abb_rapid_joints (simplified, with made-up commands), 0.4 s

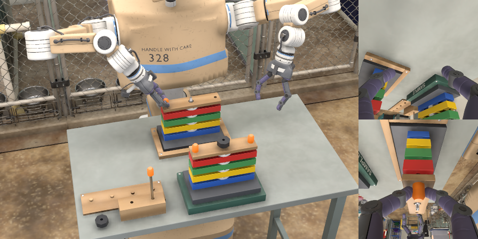R joints 120 42 -94 124 -52 26 10, 319 -86 1039, -2 57 -82, -100 0 2, 12, tips 0 -14 145, 0 15 146. L joints 134 66 -110 133 -67 19 18, 346 275 995, 24 -33 -91, 82 58 0, 70, tips 0 44 146, 0 -43 147. Torso joints 446. Base. Camera 1748 -357 2168, -75 17 -64, 22 97 -1
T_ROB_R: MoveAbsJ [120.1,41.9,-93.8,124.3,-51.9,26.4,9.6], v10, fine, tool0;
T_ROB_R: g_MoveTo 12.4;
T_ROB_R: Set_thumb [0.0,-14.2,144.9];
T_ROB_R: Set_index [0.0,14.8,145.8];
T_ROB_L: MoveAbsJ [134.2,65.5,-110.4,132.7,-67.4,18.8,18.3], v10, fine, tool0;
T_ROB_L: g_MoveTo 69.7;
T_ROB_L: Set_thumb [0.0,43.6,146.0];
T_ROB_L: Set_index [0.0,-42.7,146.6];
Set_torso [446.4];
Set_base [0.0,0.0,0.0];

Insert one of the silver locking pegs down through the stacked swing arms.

T_ROB_R: MoveAbsJ [120.3,41.9,-93.8,124.2,-51.9,26.6,9.6], v10, fine, tool0;
T_ROB_R: g_MoveTo 37.0;
T_ROB_R: Set_thumb [0.0,-30.1,145.4];
T_ROB_R: Set_index [0.0,30.0,146.4];
T_ROB_L: g_MoveTo 69.5;
T_ROB_L: Set_thumb [0.0,43.1,146.6];
T_ROB_L: Set_index [0.0,-42.5,147.1];
Set_base [0.3,0.2,0.0];
